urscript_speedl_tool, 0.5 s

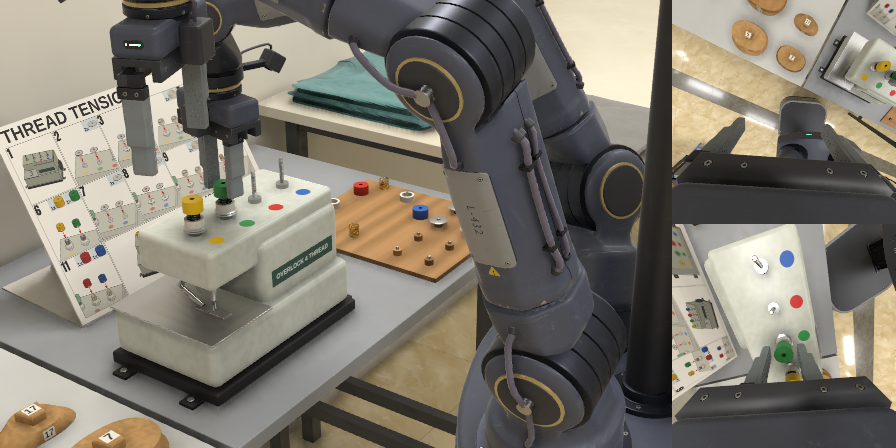R -162 569 1313, 0 100 0, 69 0 -73, 37. L -166 378 982, 0 100 0, 28 0 96, 110. Base. Camera 808, -1 43 90, 100 3 0

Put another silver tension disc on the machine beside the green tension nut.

speedl(in_tool([0.034, 0.007, -0.046, 0.00, 0.00, -0.45]), a=5) # right
rq_move(169) # right
speedl(in_tool([0.000, 0.000, 0.000, 0.00, 0.00, 0.00]), a=5) # left
rq_move(0) # left
set_base([0.000, 0.000, 0.000])
